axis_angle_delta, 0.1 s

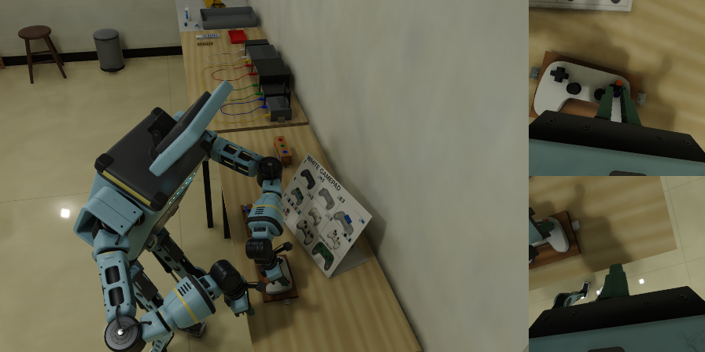R 512 -215 124, 31 17 -93, 49 -87 0, 0. L 548 -8 52, 36 24 -90, 58 -81 1, 15. Base. Camera 834 -958 1364, -28 72 -64, 93 38 2

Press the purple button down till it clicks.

right position: 0.0 0.0 0.0
left position: 0.0 0.0 0.2; gripper: 2.4
base: 0.0 0.0 0.0
